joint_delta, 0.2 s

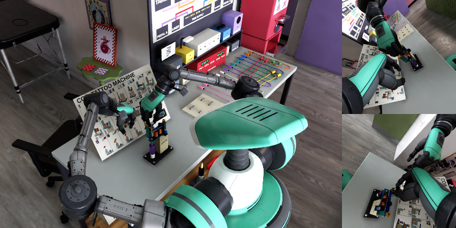R joints 91 48 -68 103 108 -73 -25, 465 -74 1111, 1 4 -100, 19 98 4, 3, tips 13 34 125, 17 59 126, 6 44 72, -10 41 64, -21 41 57. L joints 110 38 -87 89 122 -71 -34, 488 36 1141, 0 0 -100, -9 100 0, 12, tips 15 -28 124, 15 -66 126, 7 -43 74, -10 -41 66, -21 -39 59. Torso joints 274. Base. Camera -223 566 1950, 51 -56 -65, -74 -67 0

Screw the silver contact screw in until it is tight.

R500500500500500500500497t504500500i498501500m500500499r500500500l500500500 L500500500500500500500501t500500500i500500500m500500500r500500500l500500500 B500500500
